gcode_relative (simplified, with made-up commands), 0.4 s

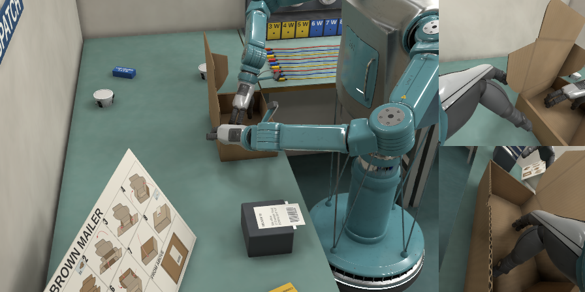R 467 -105 775, 3 2 -100, 67 74 3, 96, tips 15 -13 123, 21 106 124, 4 105 125. L 562 106 893, -29 -71 -64, -93 38 0, 96, tips 15 12 123, 21 -106 124, 4 -106 125. Base. Camera 915 1273 1753, -21 -78 -59, -96 27 -1

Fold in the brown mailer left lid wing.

T1 G91 G1 X-0.2 Y0.1 Z-0.4
T1 M100 (middle) 0.1 1.1 -1.0
T2 G91 G1 X-32.0 Y2.0 Z0.8 A0.0 B0.0 C0.0 S95.5
